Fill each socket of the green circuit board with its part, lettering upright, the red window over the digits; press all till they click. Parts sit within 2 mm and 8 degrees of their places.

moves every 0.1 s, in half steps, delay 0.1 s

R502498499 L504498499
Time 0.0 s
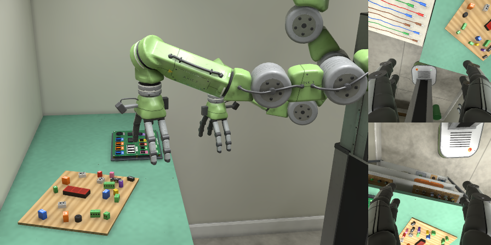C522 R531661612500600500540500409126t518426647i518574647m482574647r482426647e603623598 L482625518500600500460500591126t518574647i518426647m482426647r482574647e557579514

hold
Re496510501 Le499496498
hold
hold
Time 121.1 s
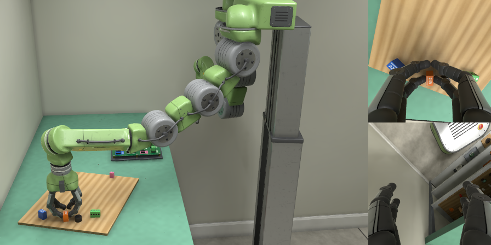C522 R526691755500600500446500416126t518426647i518574647m482574647r482426647e552655688 L412694547498599510598500522000t518509644i518495642m482487645r482514645e485632570

L506444521500514500500i500501500
L514436553500534500500r500491496
L523444584500554500500
L531466609500572500500
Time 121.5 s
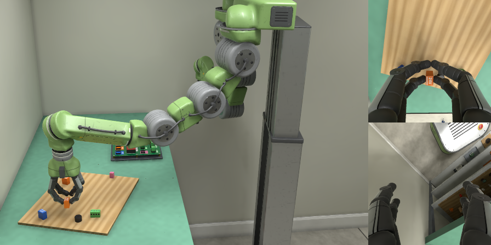C522 R526691755500600500446500416126t518426647i518574647m482574647r482426647e552655688 L415682556499599510600501499000t518509644i518495642m482487645r482514645e487634575

L534486622499582498500
L532496626500584497500
L532498623500584497500
L531500621502586499500
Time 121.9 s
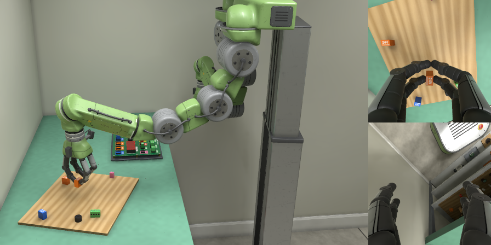C522 R526691755500600500446500416126t518426647i518574647m482574647r482426647e552655688 L421680581505600508583500444000t518509644i518495642m482487645r482514645e492636587

L531500619502586499500
L530498617502586499500
L529498616502584499500
L526500615500584500500
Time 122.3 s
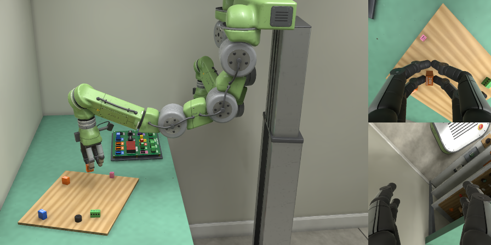C522 R526691755500600500446500416126t518426647i518574647m482574647r482426647e552655688 L427680606509599504535500406000t518509644i518495642m482487645r482514645e496635598

L523500615500584500500
L522500613500584500500
L519496613502582499500
L519498613502584499500
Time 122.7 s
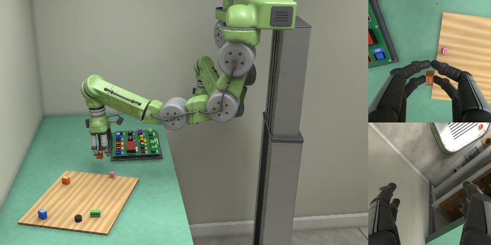C522 R526692755500600500446500416126t518426647i518574647m482574647r482426647e552655688 L431680629510599497476500403000t518509644i518495642m482487645r482514645e497633610

L517498614500584500500
L516498616501584502500
L514498617503582500500
L513500615503582500500
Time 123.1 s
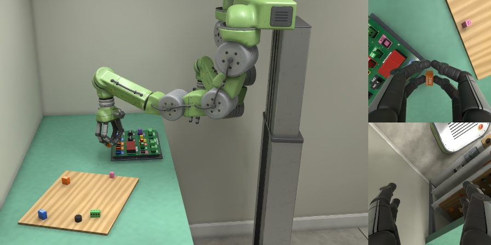C522 R526692756500600500446500416126t518426647i518574647m482574647r482426647e552655688 L433680654507599492424500435000t518509644i518495642m482487645r482514645e496629622

L512504611501580502500
L510514602501572502500
L507526582501556502500
L503536546503532500500
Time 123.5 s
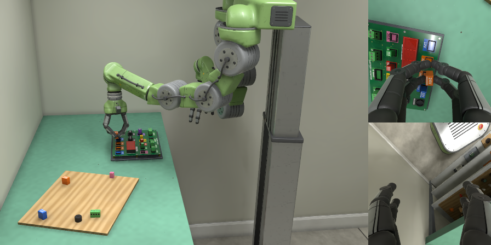C522 R526692756500600500446500416126t518426647i518574647m482574647r482426647e552655688 L435683675502599489402500480000t518509644i518495642m482487645r482514645e495624635

L503534516503514500500
hold
L502504496
hold
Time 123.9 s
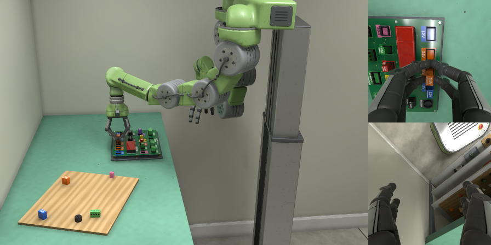C522 R526691755500600500446500416126t518426647i518574647m482574647r482426647e552655688 L435688678502599490401500487000t518509644i518495642m482487645r482514645e495625636

hold
hold
L500502497
L499506496
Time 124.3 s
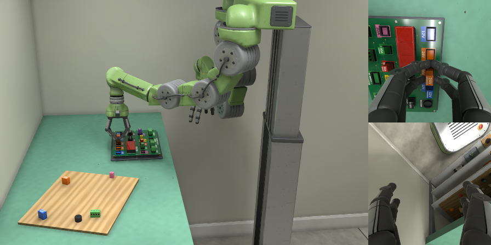C522 R526692756500600500446500416126t518426647i518574647m482574647r482426647e552655688 L435688678501599490401500486000t518509644i518495642m482487645r482514645e495626636

L499506496
L502506496
L503506497
L503508497
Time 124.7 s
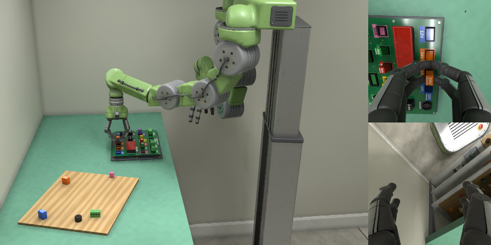C522 R526692756500600500446500416126t518426647i518574647m482574647r482426647e552655688 L435689677502599490401500486000t518509644i518495642m482487645r482514645e494626636

L502504499t500501501i500498501m500507498r500494498
L502502499t500506502i500492503m500499500r500500501
Lt500508503i500488504m500496501r500504501
Lt500507502i500489503m500495501r500504501
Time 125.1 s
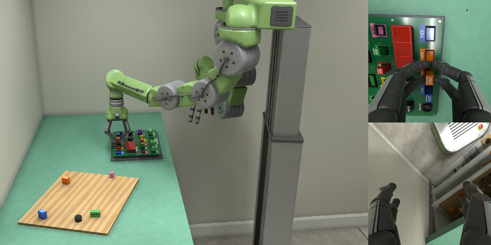C522 R526692756500600500446500416126t518426647i518574647m482574647r482426647e552655688 L435690677501599490401500486010t518514646i518488645m482485646r482515646e494626636

Lm500496501r500504501
L502494496t500503500i500496500r500503500
L501470494t500506500i500494500m500494500r500506500
L496446483498502501500m500495500
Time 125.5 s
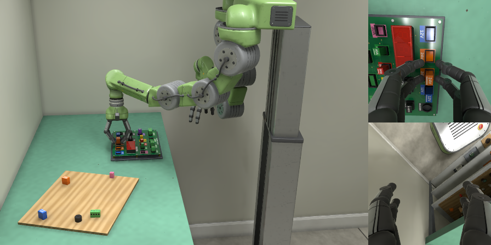C522 R526692756500600500446500416126t518426647i518574647m482574647r482426647e552655688 L435690677502599490401500486021t518519647i518481646m482481647r482519646e494626636

L483446444496508501500
L471466400493516498500
L463484374492520499500
L461494368492522499500
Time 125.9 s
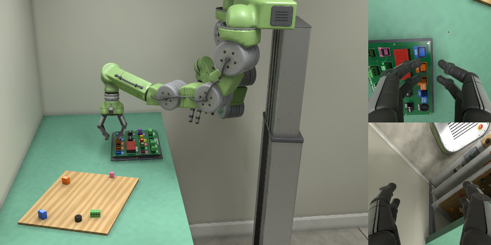C522 R526692756500600500446499416126t518426647i518574647m482574647r482426647e552655688 L430681663501599487400500494030t518524647i518477646m482477647r482523646e494625631

L459498369490522500500
L459498369490520500500
L460498370490520500500
L461496368488522502500
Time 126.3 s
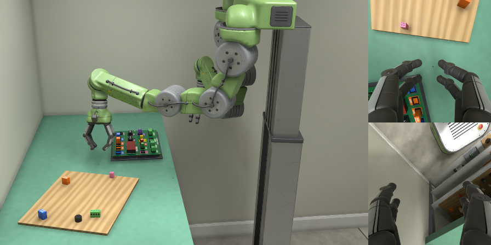C522 R526692755500600500446500416126t518426647i518574647m482574647r482426647e552655688 L421680636498598481400500509030t518524647i518477646m482476647r482524647e494626619

L462498369488522502500
L460498370490522503500
L460498370491522502500
L460496370491520505500
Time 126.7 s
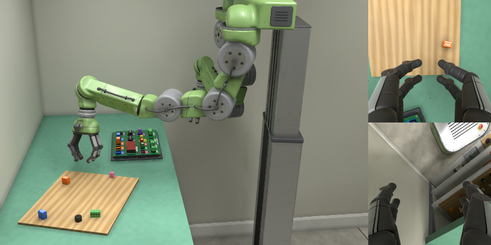C522 R526692755500600500446500416126t518426647i518574647m482574647r482426647e552655688 L413680609494597475403500525030t518524647i518477646m482476647r482524647e492627609

L460498370491520505500
L461498372491522505500
L461498372491522505500
L463498371491522505500
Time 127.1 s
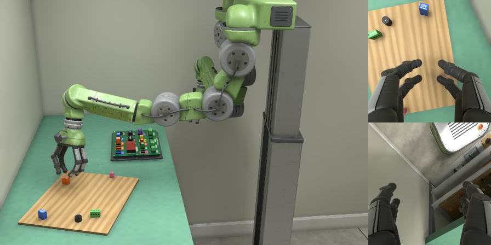C522 R526692755500600500446500416126t518426647i518574647m482574647r482426647e552655688 L405680582488595471408500540030t518524647i518477646m482476647r482524647e490627599

L461496372492520506500
L461498375492520506500
L465508382492520506500e480484449
L469520394492518506500
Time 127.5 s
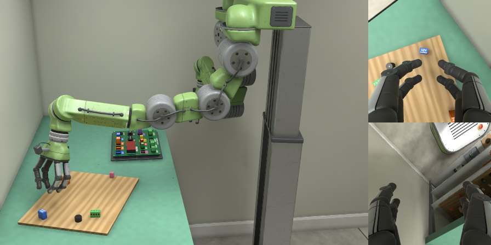C522 R526691755500600500446500416126t518426647i518574647m482574647r482426647e552655688 L396680555481593468415500553030t518524647i518477646m482476647r482524646e485625588

L479532429494512505500
L488536463498506504500
L496526488
hold
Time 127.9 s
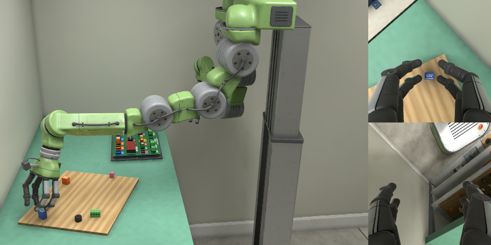C522 R526691755500600500446500416126t518426647i518574647m482574647r482426647e552655688 L392687542477592468419500559030t518524647i518477646m482476647r482524646e482623580

L503498503
hold
hold
L501508502
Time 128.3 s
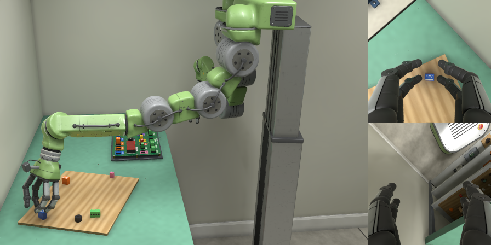C522 R526691755500600500446500416126t518426647i518574647m482574647r482426647e552655688 L392687542476591467419500559030t518524647i518477646m482476647r482524646e482624580

L503516503500502500500t500497500i500502500m500503500r500497500
L504520502t500497499i500504499m500505499r500495499
L503518500t500498500i500501500m500502500r500498500
L503512500t500498500i500501500m500501500r500499500
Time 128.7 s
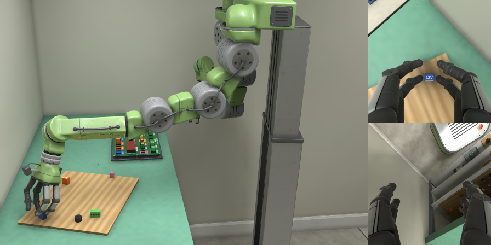C522 R526691755500600500446500416126t518426647i518574647m482574647r482426647e552655688 L392691542476591468420500560025t518521646i518479646m482480646r482520646e482625580

L503506500t500497499i500504499m500504499r500496499
Lt500499500i500501500m500501500r500499500
Lm500501500r500499500
Lt500497499i500504499m500505499r500495499
L501496502t500493498i500510497m500510497r500490497
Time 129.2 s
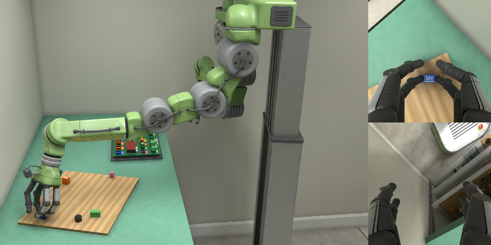C522 R526691755500600500446500416126t518426647i518574647m482574647r482426647e552655688 L392692542476591468420500560022t518519646i518481646m482481646r482519646e482625580

L503476507t500492497i500511496m500512496r500488496
L509452518498504501500t500494498i500509497m500512496r500488496
L522444549500510500500i500504499
L534452581500516500500t500506503i500491504m500500501r500500501
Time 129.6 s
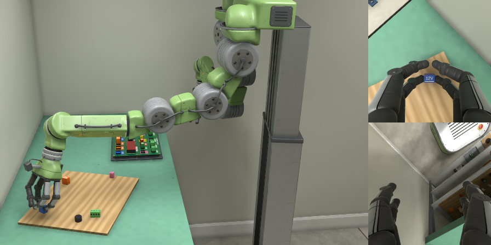C522 R526691755500600500446500416126t518426647i518574647m482574647r482426647e552655688 L394685547474591468422500562002t518511643i518492642m482483646r482517646e486626583

L542468607500520500500
L547486619499522498500r500500501
L546498625500524497500
L546500625502526499500
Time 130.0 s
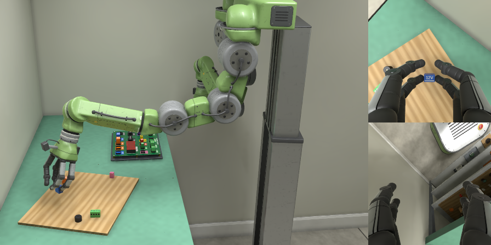C522 R526691755500600500446500416126t518426647i518574647m482574647r482426647e552655688 L402680570470591472432500573018t518517646i518483646m482481647r482519647e498633592

L546502625502526499500
L549502625500524500500r500498499
L549500625500524500500m500502499
L548500623502526499500r500497499
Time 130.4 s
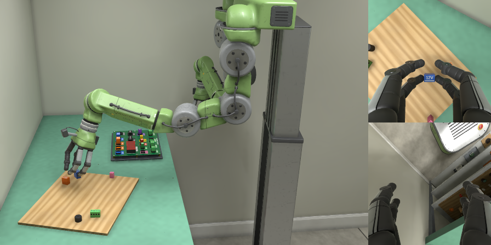C522 R526691755500600500446500416126t518426647i518574647m482574647r482426647e552655688 L410681593465591477444500583018t518517646i518482646m482481647r482519647e506636598

L548500623500526497500
L548500623502524499500
L547500626502524499500m500503499
L548500623502524499500
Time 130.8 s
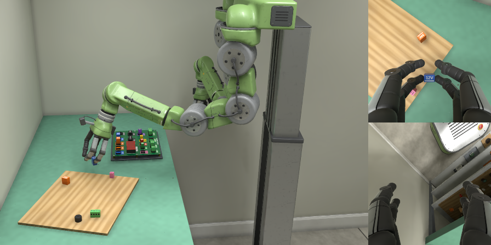C522 R526692755500600500446500416126t518426647i518574647m482574647r482426647e552655688 L420681619462591483460500592018t518517646i518482646m482482647r482518647e514638605

L548502623502526499500r500497499
L548502621502526499500
L544506613502524499500
L539514600502520499500
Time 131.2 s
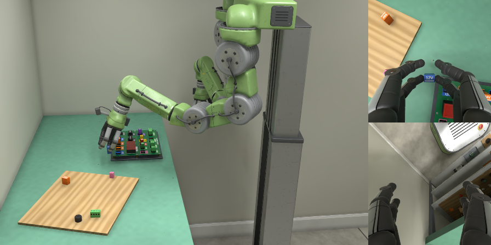C522 R526692756500600500446500416126t518426647i518574647m482574647r482426647e552655688 L429681645460591490477501597018t518517646i518482646m482482647r482518647e518639611

L529524572501514502500
L518528542501508502500
L510520515502504499500m500504499
L504506502502502499500r500496498
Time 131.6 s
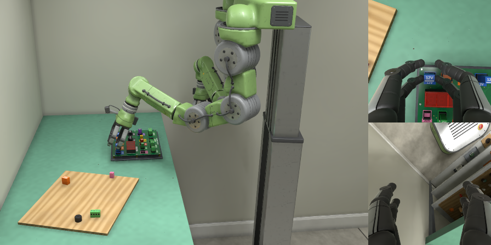C522 R526692756500600500446500416126t518426647i518574647m482574647r482426647e552655688 L434686658459591493485501599018t518517646i518482646m482482647r482518647e520640615

L502498499
hold
Lr500496499
hold
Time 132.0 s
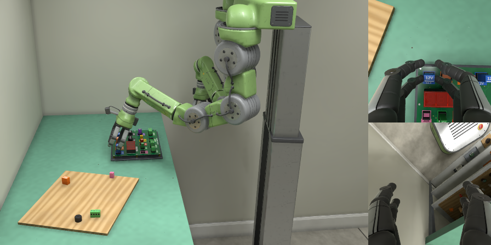C522 R526692756500600500446500416126t518426647i518574647m482574647r482426647e552655688 L434686659460591494486500599018t518517646i518482646m482482647r482518646e520640615

L500502497
L502506496500498500500
L503508497
L503506497t500503500i500498500m500502499r500498499
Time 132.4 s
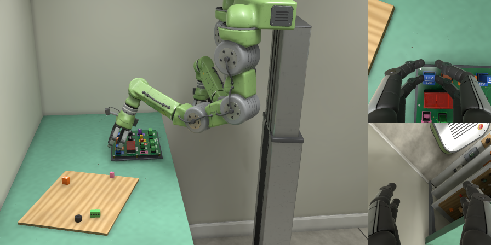C522 R526692756500600500446500416126t518426647i518574647m482574647r482426647e552655688 L434688658460591494485500599018t518517646i518482646m482482647r482518646e520640615

L502504499r500499499
L502504499t500503500i500497500m500501500r500501500
Lt500503500i500497500m500499500r500502500e502492496
Lt500502500m500498500r500502500
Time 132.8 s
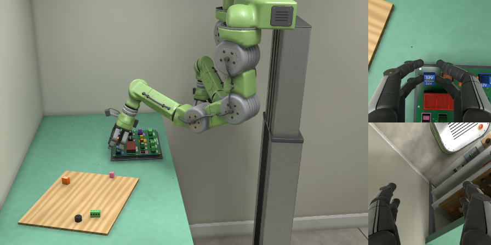C522 R526692756500600500446500416126t518426647i518574647m482574647r482426647e552655688 L434689658460591494485500599025t518521646i518480646m482481647r482519646e520640615

Lm500498500r500502500
L503494497m500498500r500502500
L502474496m500498500
L503454488502502499500
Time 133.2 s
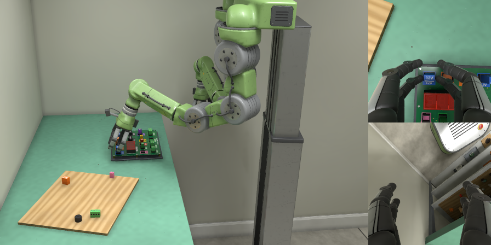C522 R526692756500600500446500416126t518426647i518574647m482574647r482426647e552655688 L434687658460591494485500599027t518522646i518478646m482479647r482521646e520640615

L501454453501510492500
L498468414502518483500t500498500i500502500m500503500r500498500
L498484392501522479500m500503499
L497496384500524477500t500495499i500508498m500508498r500492498
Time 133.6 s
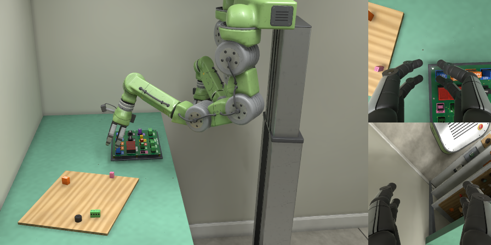C522 R526692756500600500446499416126t518426647i518574647m482574647r482426647e552655688 L434680647467594498494500600026t518521646i518479646m482480647r482521646e520637611

L497504382500524477500t500499500i500499500m500501500r500501500
L497508384498524478500t500497499i500504499m500504499r500496499
L498516399497522480500t500500501i500499501m500498501r500501501
L501526415496520483500t500498500i500503500m500502500r500497500
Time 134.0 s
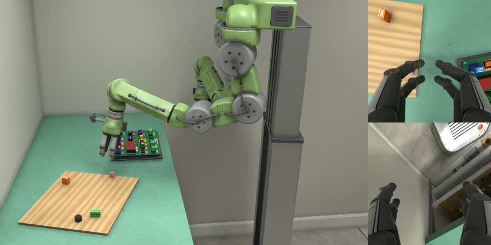C522 R526692755500600500446500416126t518426647i518574647m482574647r482426647e552655688 L434682621484599503513499599018t518518646i518483646m482484646r482517646e518634602

L501534443496512488500t500495499i500507498m500507498r500493498
L501534469498506494500t500500501i500499501m500499501r500501501
L501522489t500502501i500497501
hold
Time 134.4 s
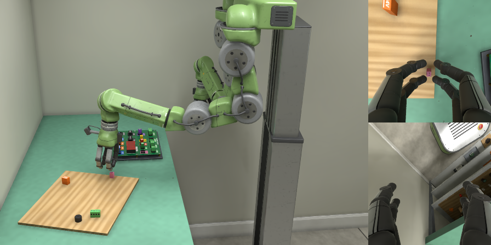C522 R526691755500600500446500416126t518426647i518574647m482574647r482426647e552655688 L434688613490599503519499598015t518516646i518485646m482486646r482515646e516634600

hold
hold
L502508499500502500500m500499500
L503518500t500498500i500502500m500502500r500498500
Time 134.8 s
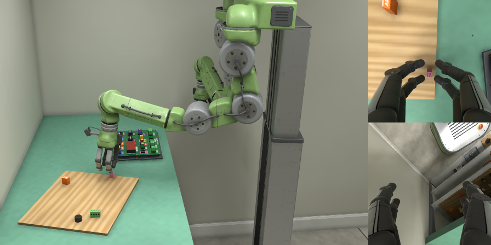C522 R526692755500600500446500416126t518426647i518574647m482574647r482426647e552655688 L434689613490599502520500598019t518518647i518482646m482483647r482518647e516635600

L502524499t500496499i500504499m500505499r500495499
L502524499t500497500i500502500m500503500r500498500
L502518499t500496500i500504500m500504500r500496500
L503508500t500497499i500504499m500504499r500496499
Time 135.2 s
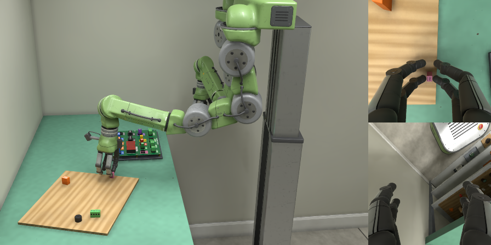C522 R526692755500600500446500416126t518426647i518574647m482574647r482426647e552655688 L434694613490599502520500598013t518515647i518485646m482486647r482515646e516636600

L503502500t500498500i500501500m500502500r500498500
Lt500499500i500501500m500502499r500498499
Lt500496498i500505498m500507497r500493497
L502496499t500492497i500510496m500512495r500488495
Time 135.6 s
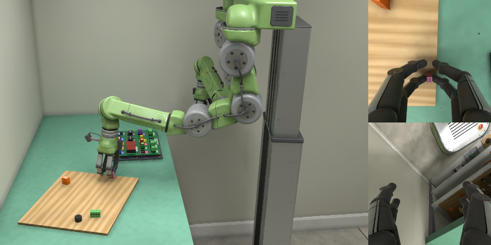C522 R526692755500600500446500416126t518426647i518574647m482574647r482426647e552655688 L434694613490599502520500598006t518511646i518488646m482488646r482513646e516637600

L504476502500496500500t500493497i500511496m500513495r500487495
L508454509498486501500i500507497
L518444529500462500500t500505502i500494503m500499501r500500501
L530446547500438500500
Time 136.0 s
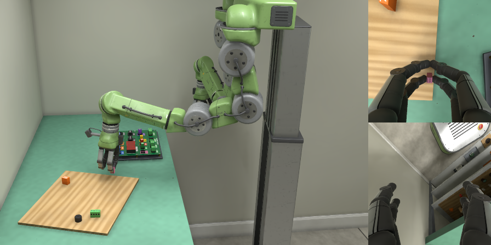C522 R526691755500600500446500416126t518426647i518574647m482574647r482426647e552655688 L435688614489599501513500599000t518507644i518494643m482488646r482512646e517636600

L539462558500422500500r500500501
L541480564500416500500t500502501
L545494566502412499500m500501500
L547498568502412499500r500498500
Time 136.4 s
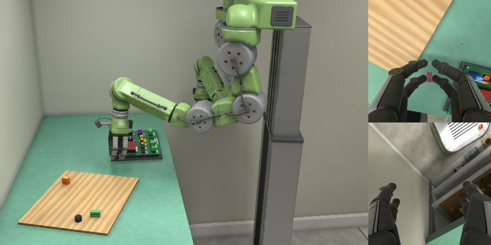C522 R526692755500600500446500416126t518426647i518574647m482574647r482426647e552655688 L444682629490599495451500587007t518512646i518488646m482487647r482513647e520636605

L547498568502412499500r500498499
L549500568502412499500m500502499r500498499
L551500570500412500500r500498499e498500527
L552504571500412500500m500503499e500500528
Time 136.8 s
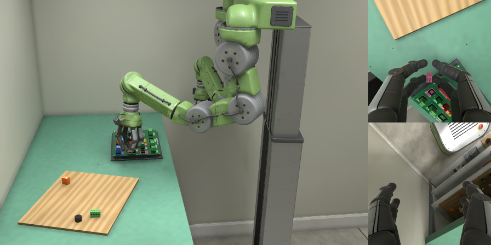C522 R526692755500600500446500416126t518426647i518574647m482574647r482426647e552655688 L452682641494599491413499549008t518512647i518488646m482487647r482513647e521637609

L549510568502418499500r500498499
L543518560502428499500
L529526543502448499500m500503499
L517532525502470499500r500497499
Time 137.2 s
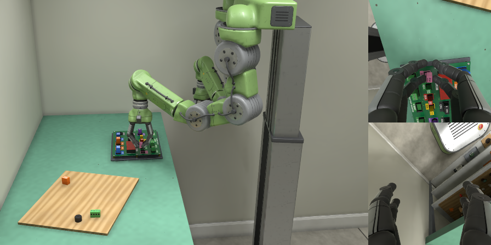C522 R526692756500600500446500416126t518426647i518574647m482574647r482426647e552655688 L462685656501599489400500492008t518512647i518488646m482487647r482513647e520639615

L509524508502486499500
hold
L503500497501500502500
hold
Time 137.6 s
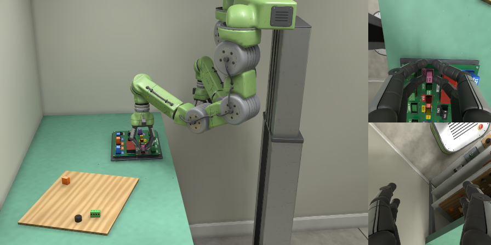C522 R526692756500600500446500416126t518426647i518574647m482574647r482426647e552655688 L463689657501599489401500486008t518512647i518488646m482487647r482513647e521641616

L502498499m500504499
hold
hold
L502502499r500496498
L502506499m500504498
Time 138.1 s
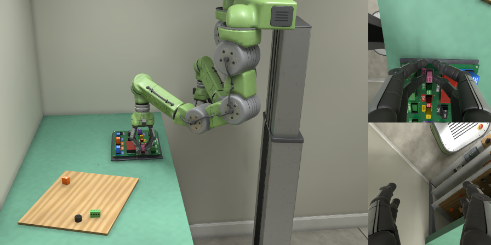C522 R526692756500600500446500416126t518426647i518574647m482574647r482426647e552655688 L463689657501599490401500486008t518512647i518488646m482488647r482513647e521641616

L500508497
L500508497t500502500i500498500m500501498r500499499
L502506499
Lt500503500i500497500m500500499r500500499
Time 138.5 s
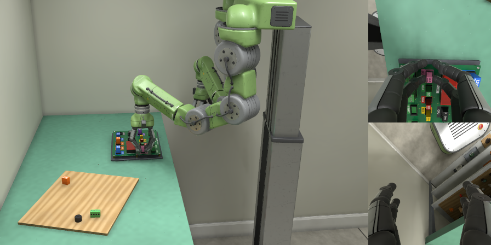C522 R526692756500600500446500416126t518426647i518574647m482574647r482426647e552655688 L463690657501599490401500486010t518513647i518487646m482487646r482513646e521642616

Lt500503500i500497500m500498500r500502499
Lm500497500r500502500
Lr500503500
L501496494m500498501r500502501
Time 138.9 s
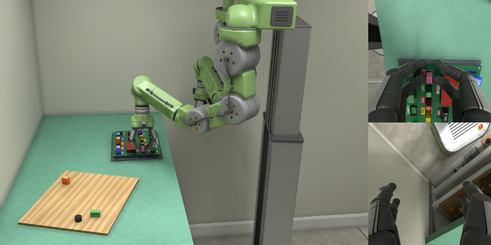C522 R526692756500600500446500416126t518426647i518574647m482574647r482426647e552655688 L463691657501599490401500486015t518516647i518484646m482486646r482514645e521642616

L496478483500504500500
L490460465497510500500t500503500i500496500m500496501r500504501
L476462432494520499500t500507500i500493500m500493500r500507500
L465476402492530499500t500506500m500494500r500506500
